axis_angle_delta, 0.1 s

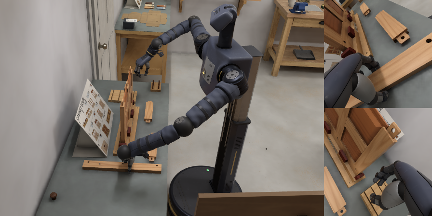R 400 -401 242, 0 0 -100, 97 24 0, 26, tips 15 26 124, 24 67 126, 7 67 125, -10 40 66, -21 39 59. L 575 192 18, 0 0 -100, 26 97 0, 50, tips 15 -13 124, 24 -78 125, 7 -79 126, -10 -40 66, -21 -39 60. Base. Camera 759 1440 1268, -22 -80 -56, -97 23 5

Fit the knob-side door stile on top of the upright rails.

right position: 0.0 0.0 0.0; rotation: 0.49 -0.11 0.87 0.1; gripper: 2.6; thumb: 0.0 0.0 0.0; middle: 0.0 0.0 0.0; ring: 0.0 0.0 0.0; little: 0.0 0.0 0.0
left position: 0.0 0.0 0.0; gripper: 4.5; thumb: 0.0 -0.3 0.0; index: 0.0 0.0 0.0; middle: 0.0 0.4 0.0; ring: 0.0 0.0 0.0; little: 0.0 0.0 0.0
base: 0.0 0.0 0.0
